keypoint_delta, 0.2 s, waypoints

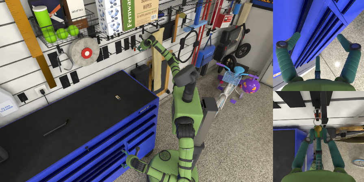R 13 899 1576, -45 71 54, 44 -35 82, 26. L -106 1277 634, -48 65 59, 88 38 30, 102. Camera 1376, -1 68 73, 100 2 0

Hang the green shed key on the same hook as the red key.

R497501502501498503497501496 L501500499499499501499499501
